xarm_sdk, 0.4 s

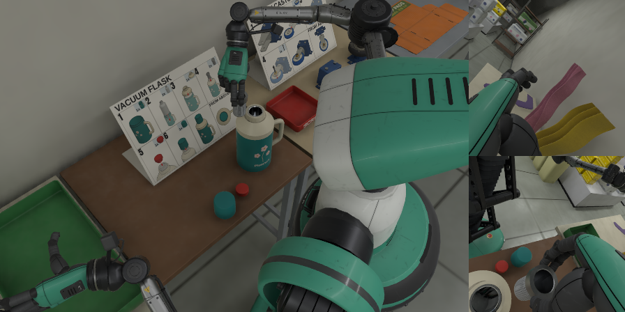R 409 -290 329, 1 1 -100, -31 95 1, 40, tips 15 19 124, 24 74 125, 7 74 125, -10 42 56, -22 42 51. L 540 380 404, 100 0 -3, 0 -99 -15, 96, tips 15 37 106, 21 -129 107, 4 -130 108, -12 -131 105, -31 -125 83. Base. Camera 22 471 1130, 29 -55 -78, -89 -46 -2
right.set_servo_cartesian([408.9, -290.4, 328.6, 179.6, 0.6, -162.1])
right.set_gripper_position(358)
right.move_thumb(15.2, 18.6, 124.3)
right.move_index(23.5, 73.9, 125.3)
right.move_middle(6.6, 74.2, 125.1)
right.move_ring(-10.1, 42.4, 56.2)
right.move_little(-21.8, 41.6, 51.4)
left.set_servo_cartesian([540.2, 380.4, 403.6, -100.0, -81.5, -79.9])
left.set_gripper_position(850)
left.move_thumb(14.8, 36.7, 106.4)
left.move_index(21.2, -129.5, 106.8)
left.move_middle(3.8, -130.0, 108.3)
left.move_ring(-12.5, -130.8, 104.8)
left.move_little(-30.7, -125.0, 83.2)
base.move(0.0, 0.0, 0.0)

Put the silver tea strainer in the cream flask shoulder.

right.set_servo_cartesian([380.2, -336.0, 320.9, 178.7, -0.2, -153.4])
right.set_gripper_position(231)
right.move_thumb(16.3, 33.3, 121.6)
right.move_index(22.6, 66.6, 124.1)
right.move_middle(6.5, 67.0, 123.3)
right.move_ring(-10.6, 42.0, 56.6)
right.move_little(-21.1, 40.8, 52.2)
left.set_servo_cartesian([540.2, 380.3, 403.5, -100.2, -81.5, -79.5])
left.move_thumb(14.7, 36.8, 106.2)
left.move_index(21.1, -129.5, 106.7)
left.move_middle(3.9, -130.0, 108.3)
left.move_ring(-12.4, -130.1, 105.6)
left.move_little(-30.7, -125.0, 83.1)
